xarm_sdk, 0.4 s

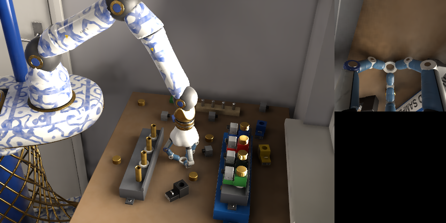R 486 -199 823, 1 0 -100, 95 -32 0, 25, tips 0 -21 132, 18 10 132, -18 10 132. Base. Camera 299 -1220 1758, 10 81 -58, 99 -13 0
arm.set_servo_cartesian([486.3, -199.2, 823.1, 179.8, -0.3, 71.4])
arm.set_gripper_position(152)
arm.move_thumb(0.0, -21.1, 132.2)
arm.move_index(17.9, 10.2, 132.4)
arm.move_middle(-17.7, 10.2, 132.5)
base.move(0.0, 0.0, 0.0)

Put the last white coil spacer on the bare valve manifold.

arm.set_servo_cartesian([476.6, -205.3, 854.0, 179.8, -0.3, 71.4])
arm.set_gripper_position(62)
arm.move_thumb(0.0, -18.2, 131.1)
arm.move_index(12.7, 7.1, 130.2)
arm.move_middle(-13.2, 7.6, 130.2)
base.move(0.1, 0.2, 0.0)
